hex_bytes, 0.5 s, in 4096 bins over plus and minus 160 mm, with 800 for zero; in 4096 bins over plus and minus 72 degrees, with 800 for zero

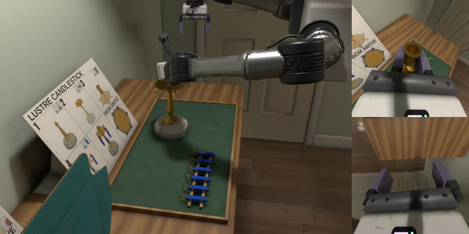R 64 389 1367, -3 100 -3, -100 -3 5, 94. L -48 427 1044, -33 37 87, 94 1 35, 28. Base. Camera 676, -1 50 86, 100 3 0

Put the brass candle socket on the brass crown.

8008008008008008000007518A080C8DF8FB7BEFFF800800800
